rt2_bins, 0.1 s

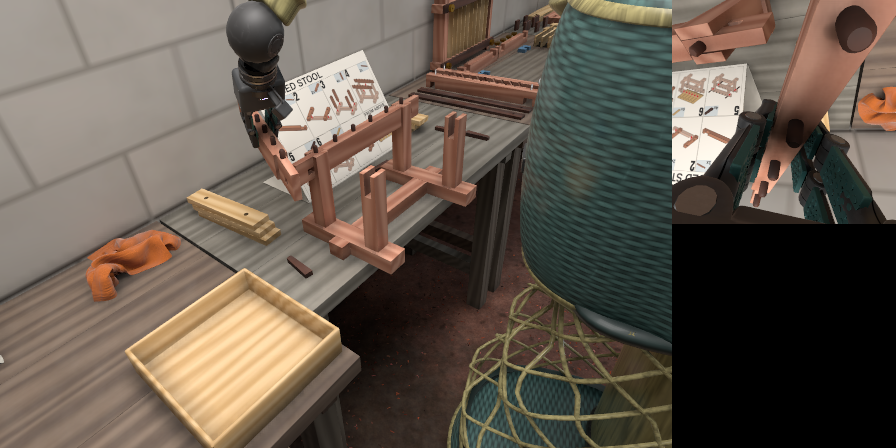R 686 47 1083, 35 -33 -88, 71 70 1, 26. Base. Camera 199 738 1438, 37 -72 -59, -92 -38 -10

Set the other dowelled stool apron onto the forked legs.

0 111 119 136 128 128 111 254 128 128 128
